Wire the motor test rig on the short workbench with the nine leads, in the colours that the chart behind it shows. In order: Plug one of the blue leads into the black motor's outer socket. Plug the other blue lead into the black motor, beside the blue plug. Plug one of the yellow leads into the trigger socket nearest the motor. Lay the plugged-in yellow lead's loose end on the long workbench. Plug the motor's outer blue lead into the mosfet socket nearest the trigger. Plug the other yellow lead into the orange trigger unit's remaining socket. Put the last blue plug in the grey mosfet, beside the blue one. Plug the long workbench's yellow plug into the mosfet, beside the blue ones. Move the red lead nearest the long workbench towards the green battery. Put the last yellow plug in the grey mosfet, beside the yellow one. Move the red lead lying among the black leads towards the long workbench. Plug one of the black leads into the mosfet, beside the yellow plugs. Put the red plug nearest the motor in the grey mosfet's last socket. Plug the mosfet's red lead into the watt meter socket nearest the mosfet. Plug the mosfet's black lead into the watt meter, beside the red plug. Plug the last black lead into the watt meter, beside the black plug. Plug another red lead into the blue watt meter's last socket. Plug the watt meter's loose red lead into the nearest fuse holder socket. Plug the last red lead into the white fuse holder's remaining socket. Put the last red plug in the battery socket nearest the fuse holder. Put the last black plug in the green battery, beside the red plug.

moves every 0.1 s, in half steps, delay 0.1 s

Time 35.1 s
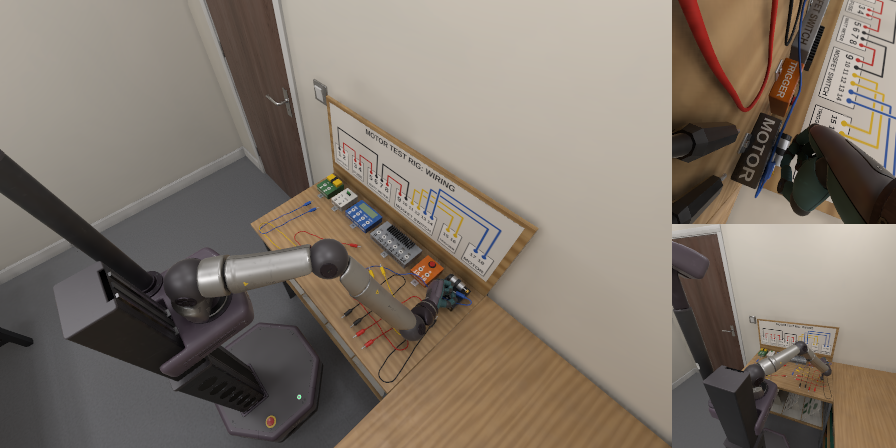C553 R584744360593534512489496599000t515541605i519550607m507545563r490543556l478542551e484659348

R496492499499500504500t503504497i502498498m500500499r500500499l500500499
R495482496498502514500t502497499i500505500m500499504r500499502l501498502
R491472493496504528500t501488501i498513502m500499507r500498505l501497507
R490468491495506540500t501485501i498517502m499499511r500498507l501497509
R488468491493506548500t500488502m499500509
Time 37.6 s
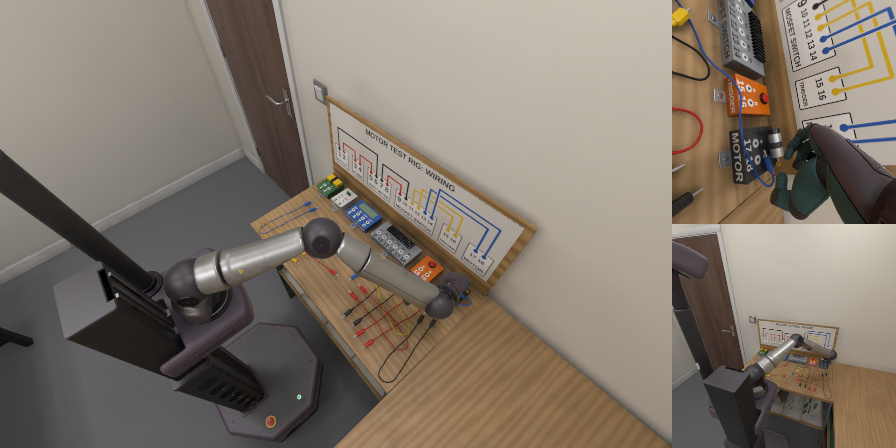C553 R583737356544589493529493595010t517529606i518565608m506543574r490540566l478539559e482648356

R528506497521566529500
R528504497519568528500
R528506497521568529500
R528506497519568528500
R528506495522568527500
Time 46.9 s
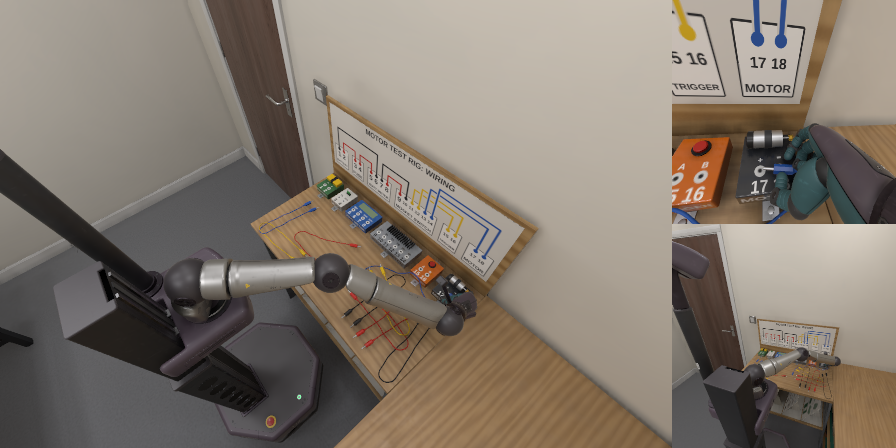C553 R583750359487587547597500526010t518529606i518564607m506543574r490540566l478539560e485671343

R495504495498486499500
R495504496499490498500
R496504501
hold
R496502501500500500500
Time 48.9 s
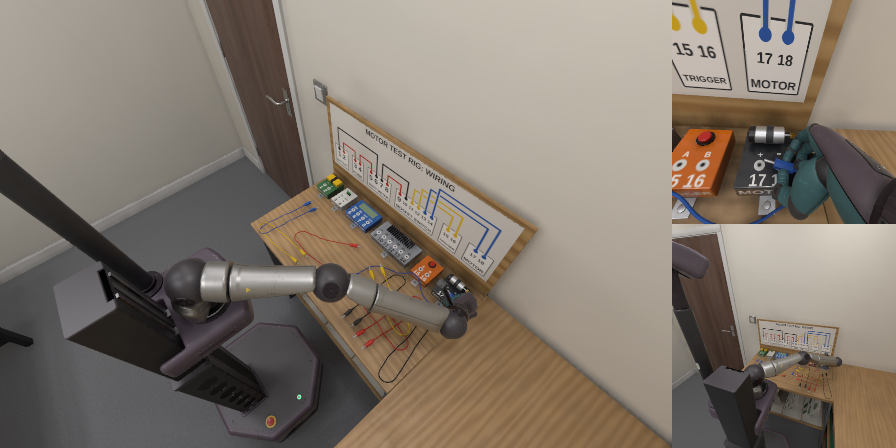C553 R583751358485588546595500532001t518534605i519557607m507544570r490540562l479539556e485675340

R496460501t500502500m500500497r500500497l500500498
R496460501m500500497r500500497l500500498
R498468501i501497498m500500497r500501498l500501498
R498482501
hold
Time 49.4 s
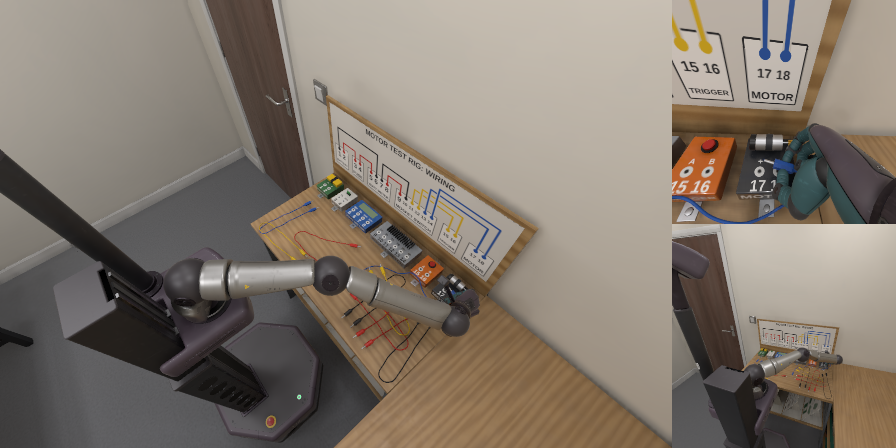C553 R583745358485588546595500532002t518534606i519558608m507544566r491540559l479540553e485670342

Rr499502499l500501500
hold
hold
R492490498494494498500t501504498i501496498r500501499l500500499
R489480495487488494500i501495498m500501498
R482464491474476489500t501506497i501494498r500501498
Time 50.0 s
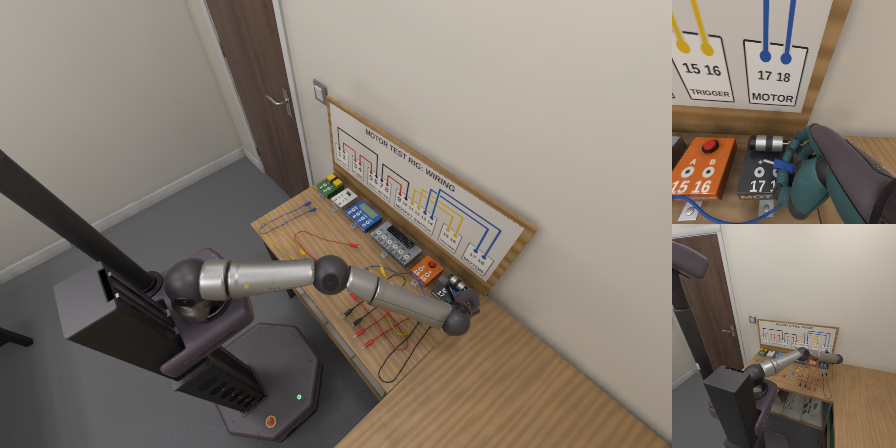C553 R582744358484589543594500535002t518534606i519557607m507544565r490542558l478541552e485668343

R477454487462468481500i500494498l500501499
R473448486455460475500m500500499
R473446486452456472500
R475452487451454468500t501508496i502493496
R478456490451454466500t501509496i502492496e478428556
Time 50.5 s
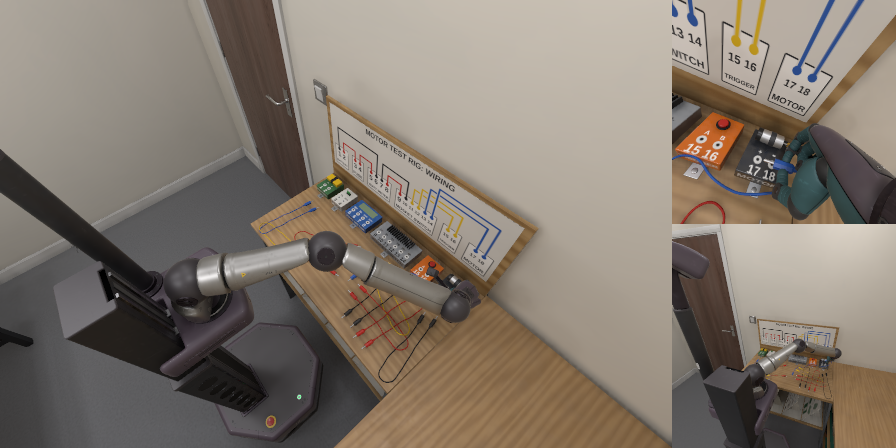C553 R578735354493599513582499558002t518534606i519557608m507545563r490543556l478542551e483653354

R481464495454454463500t501510495i502491495
R484470498457452459500t501511494i501490494
R487478501460452456500t501510495i500491495
R491484502463452455500t501509496i501492496
R495490505465454453500t501507497i501494497l500500499
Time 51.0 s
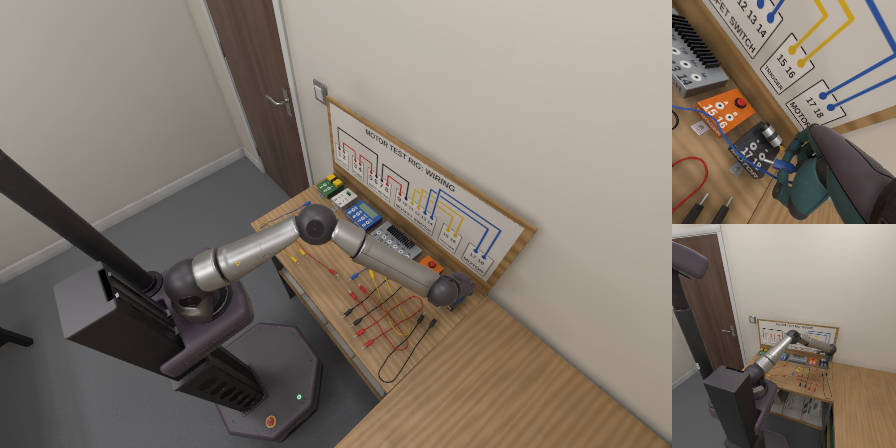C553 R577730353522596485559499581001t518534606i519557607m507545563r490543556l478542551e478641363

R496498507470454450500t501505497i501495498
R500504508473454447500
R503510511477452446500
R506516514480452445500
R510522515484452444500t500506497i501494497
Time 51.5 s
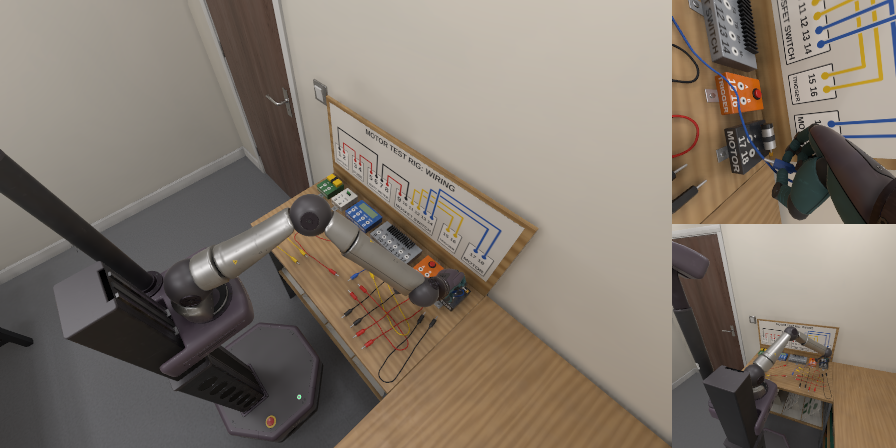C553 R579730355559579483529499596002t518534606i519557608m507545563r490543556l478542550e476637363

R514528516487454442500t500507497i501493497
R518532517491456442500t501509496i502492496
R519532520494458445500t501510495i502491495
R518532517497462449500t501509496i501492496
R515526514500470461500t501510495i501491495
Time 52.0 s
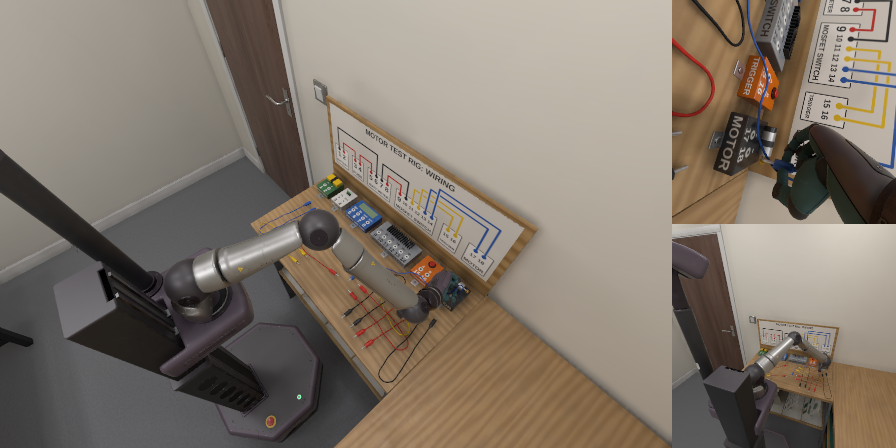C553 R584735359587550501499500600001t518534606i519557608m507545563r490543556l478542550e481648358

R510518509501480473500t501508496i501492496
R505510505502488484500t501505498i501495498
hold
hold
R499498502
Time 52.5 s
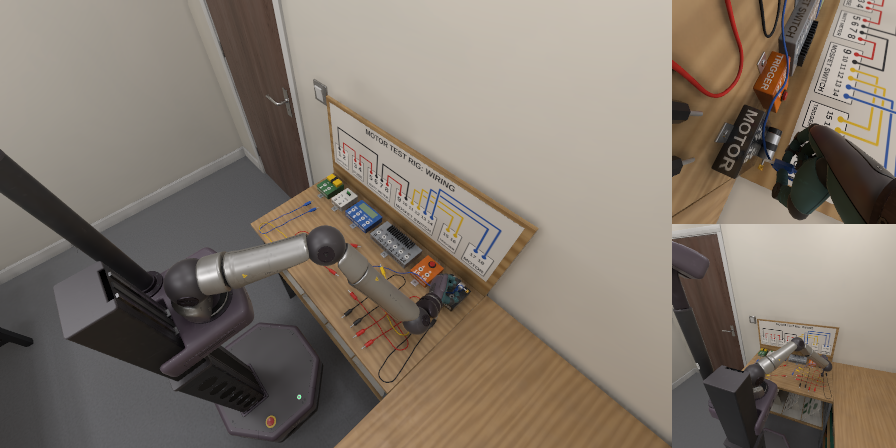C553 R585738361592539510490500599002t518534606i519557608m507545563r490543556l478542550e483655354

hold
hold
hold
R496504499503500497500
R494510498506500493500
R492518498508500492500
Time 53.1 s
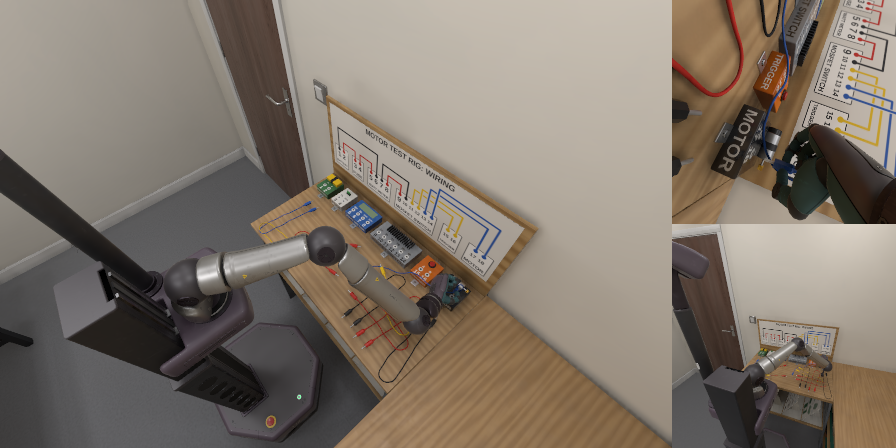C553 R586738361592538510490499599002t518534606i519557608m507545563r490543556l478542550e483656354

R492522498508500492500
R494520498506500493500
R496520499
R498518499
R498516499
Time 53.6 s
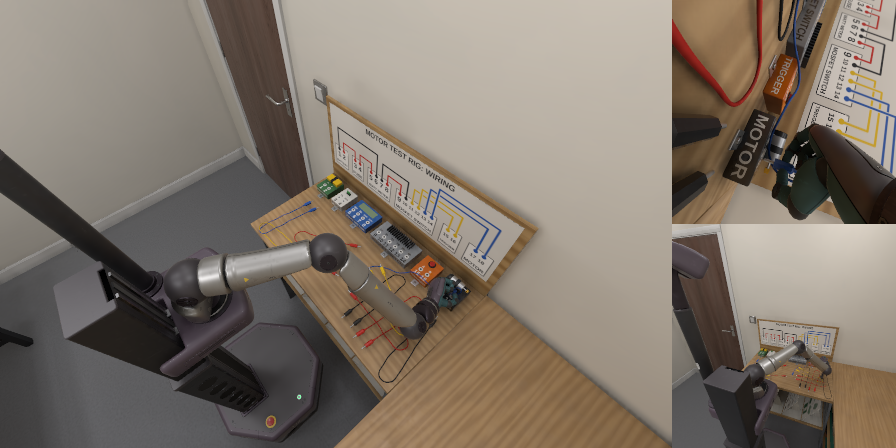C553 R585742361593534511490495599002t518534606i519557608m507545563r490543556l478542550e484661352

R498512499
R496510499
Rt501507496i501493496
Rt501508496i501492496
R499506498t502509495i502491495
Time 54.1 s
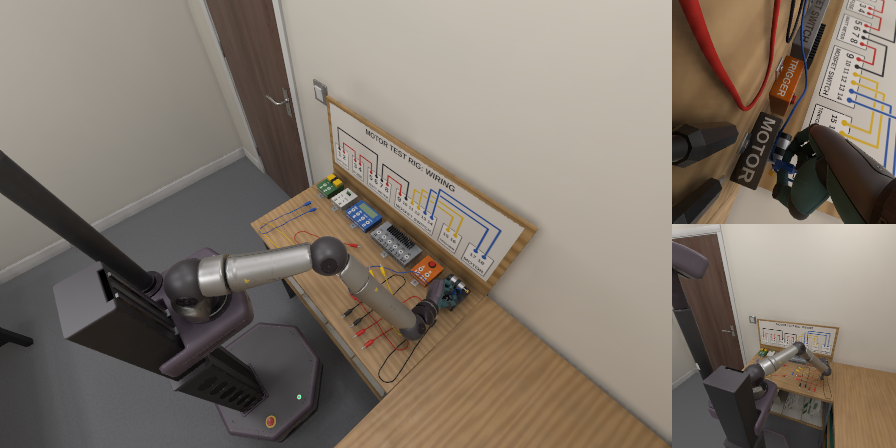C553 R585744361594533512489495599002t518534606i518557608m507545563r490543556l478542550e484662352

Rt502510495i502490495
Rt502512494i502489494
R497504497
hold
hold
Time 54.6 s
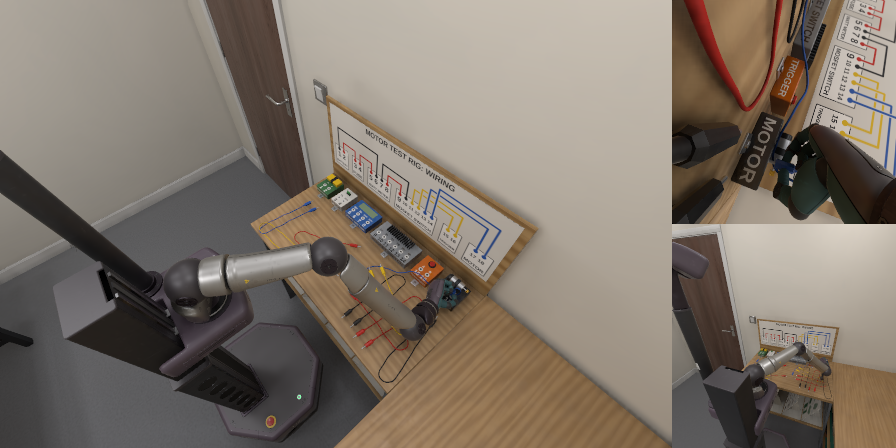C553 R585744361594533512489495599001t517535605i518557607m507545563r490543556l478542550e484662351

R499504498t504517490i504484489l501500501
R499506498t504521487i505480486
R499512496t504522487
R497516495
R496520493
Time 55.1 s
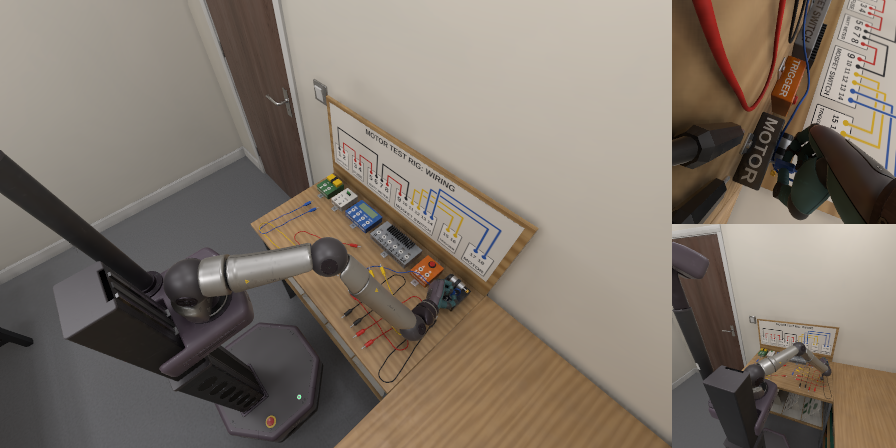C553 R585745361594533512489495599000t518535605i519556607m507545563r490543556l478542551e484663351

R496526491
R497530489
R495534486
R494532484
R494526484
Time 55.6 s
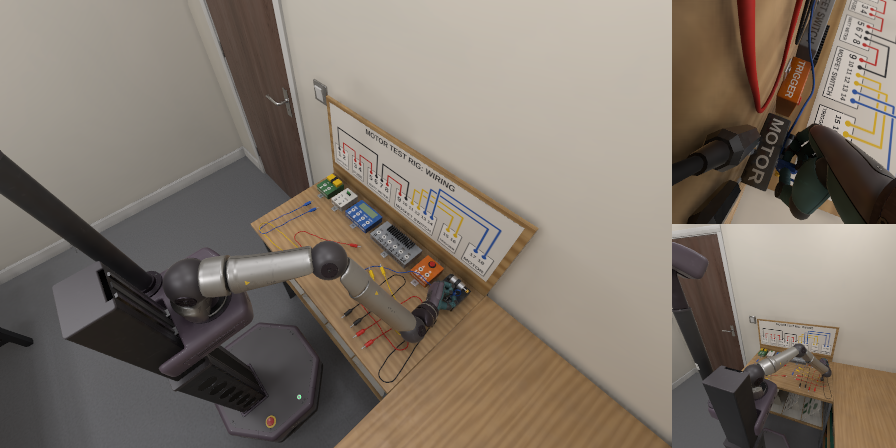C553 R585748360594533512489495599000t516537605i518557608m507545563r490543556l478542551e484667350

R492520485t505520488i505478485
hold
hold
R496508493
R498498499
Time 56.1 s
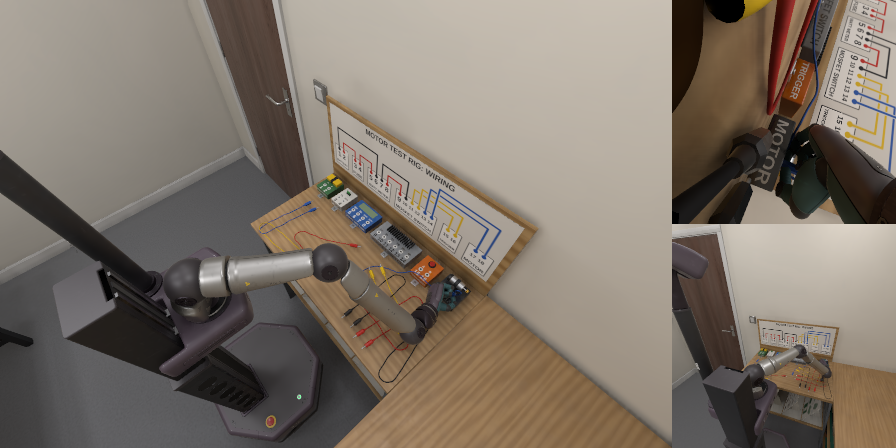C553 R585748360594533512489494599000t515538605i518558609m507545563r490543556l478542551e484667349

R498494499
R499492502
R498494499500500500500
R498494499
Rt503517491i504480487m500500499r500501499l500500499
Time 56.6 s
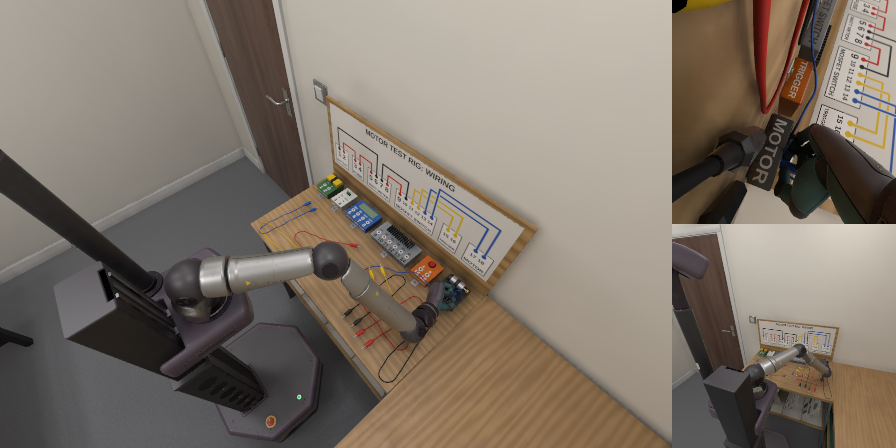C553 R585748360593534511490495599000t517537605i518558609m507545563r490543556l478542551e484666350

Rt502512494i503484491m500501498r500501498
Rt502511495i503485492m500501499
Rt502513493i503483490
Rt501507496i501491495r500500501
R498498499t500501500i501500500m500499500r500500501
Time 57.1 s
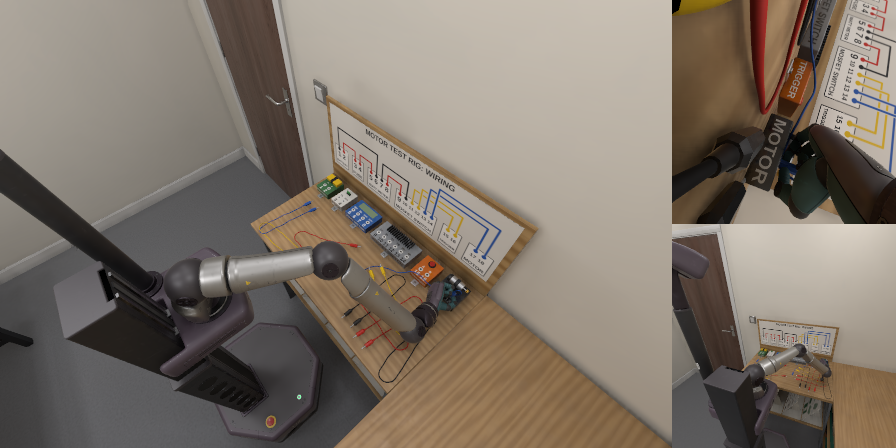C553 R585747360593534512490495599000t517536605i518558609m507546562r490544555l478542550e484665350

Rt500498500i500502500
Rt500496501i500504499
Rt500494500i499505498m500499503r500499502l500499502
Rt501494501m500499506r500497506l500499503
Rt501498500i500502499r500498504l501498506
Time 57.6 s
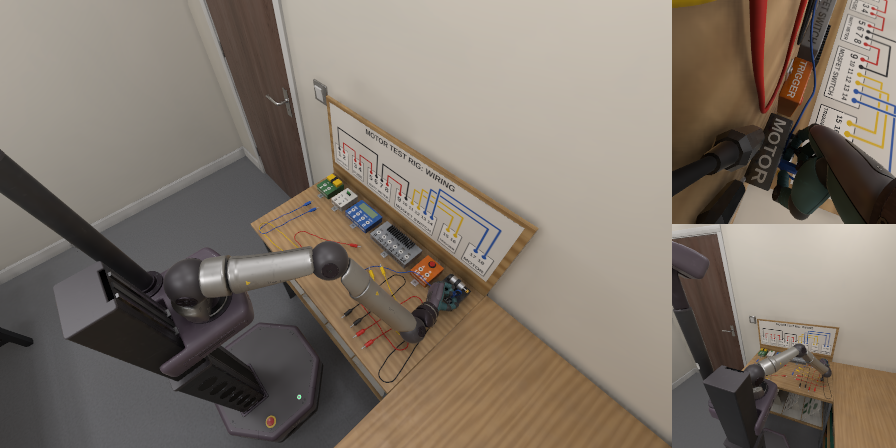C553 R585747360593534512490495599008t517530606i518564608m507544564r490542558l478541552e484665350

Rm500500506r500498506l501499503
R498496499t500501500i500499500m500500506r500499505l501497504
R498488499m500500506r500499505l501498503
R498480499r500500502
R498474501r500500501
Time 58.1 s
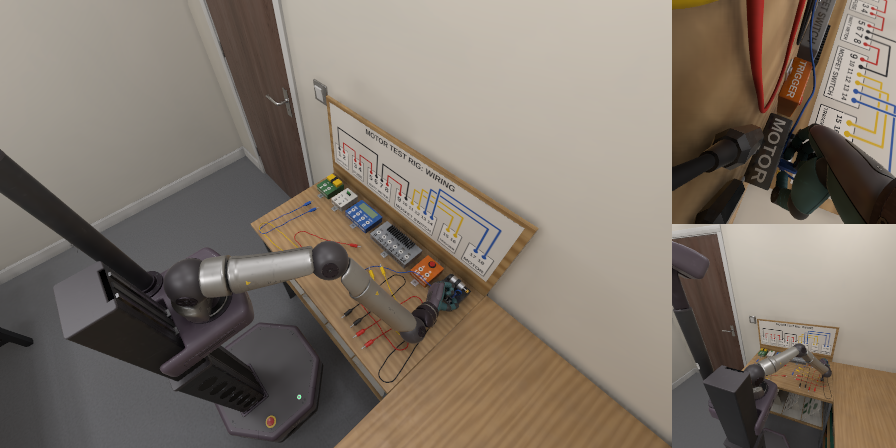C553 R585746360593534512490495599008t518530606i518564608m507544573r490540565l479538558e484664350

R498476501m499500502l500501501
R496482501
R498488499
Rl500500501
Rl500500501
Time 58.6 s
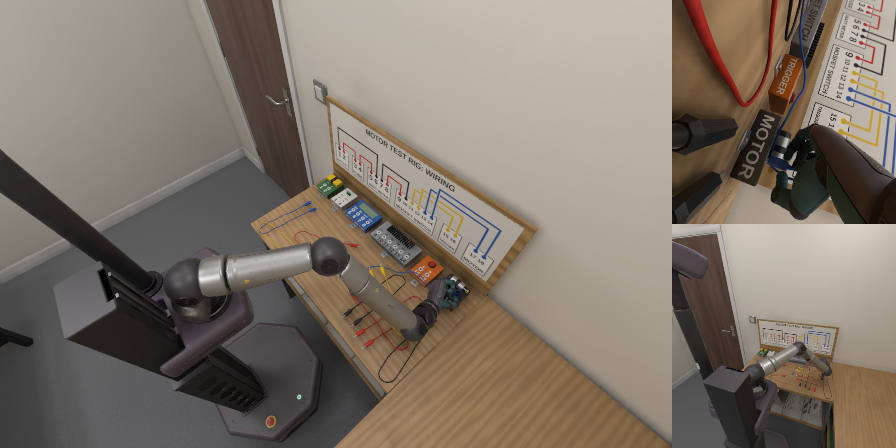C553 R585743360593534512490495599008t518531606i518564608m506543575r490540566l479539559e484662351

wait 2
R496500501496500507500
R496502501492500512500
R495504503489500518500
R495506503489500518500
R495502503492500514500
